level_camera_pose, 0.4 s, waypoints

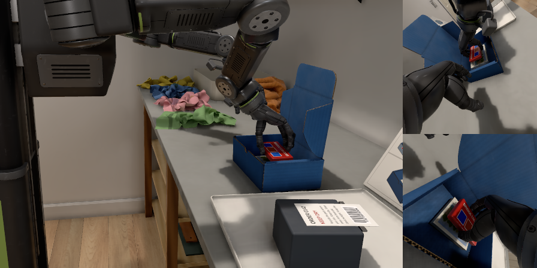R 191 326 982, 9 96 -26, 97 -3 24, 50, tips 13 11 105, 18 74 105, 4 74 105, -10 70 102, -23 69 92. L 137 274 1148, 0 100 0, -60 0 80, 61, tips 13 -3 104, 18 -76 105, 3 -76 105, -11 -76 102, -23 -78 91. Base. Camera 390, 1 28 96, 100 -3 0
R548581496509596474597497524050t500500500i500500500m500500500r500500500l500500500 L534568537500600500440500580061t500500500i500500500m500500500r500500500l500500500 B500500500

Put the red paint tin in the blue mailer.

R548587495510596474597497524035t500521496i500490500m500490499r500498500 L534568537500600500440500580060i501500500m500499500
